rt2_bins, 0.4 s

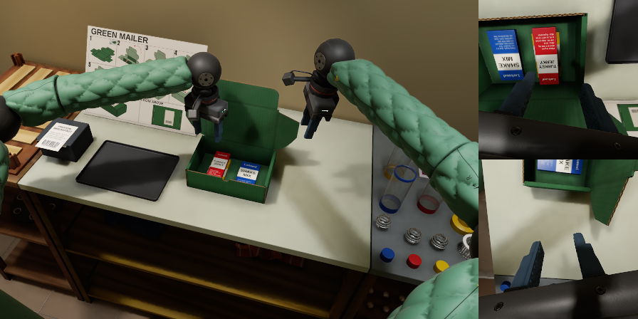R 844 -208 244, 0 13 -99, 93 36 4, 40. L 826 60 159, 2 -3 -100, 23 97 -3, 58. Base. Camera 45 -240 896, 68 18 -71, 29 -96 4

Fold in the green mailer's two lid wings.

0 149 145 129 119 131 105 163 123 166 175 122 117 34 121 128 128 128
